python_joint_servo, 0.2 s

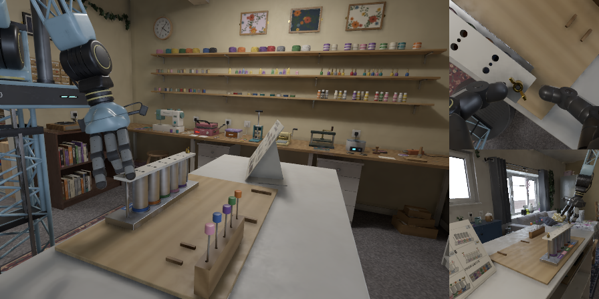R joints 31 39 36 138 65 -13 -22, 550 47 173, 24 15 -96, 65 -76 4, 41, tips 0 -34 159, 30 123 158, 0 30 160, -30 124 158. Torso joints 691. Base. Camera 1042 -391 369, -42 88 -21, 90 44 5
arm.servo_j([0.544, 0.687, 0.620, 2.407, 1.141, -0.225, -0.390])
arm.gripper.move(0.041)
arm.move_thumb(0.000, -0.034, 0.159)
arm.move_index(0.030, 0.123, 0.158)
arm.move_middle(0.000, 0.030, 0.160)
arm.move_ring(-0.030, 0.124, 0.158)
torso.move(0.691)
base.move(0.000, 0.000, 0.000)

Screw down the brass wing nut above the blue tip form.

arm.servo_j([0.443, 0.635, 0.513, 2.387, 1.361, -0.152, -0.572])
arm.gripper.move(0.062)
arm.move_thumb(0.000, -0.046, 0.171)
arm.move_index(0.030, 0.124, 0.157)
arm.move_middle(0.000, 0.042, 0.171)
arm.move_ring(-0.030, 0.124, 0.157)
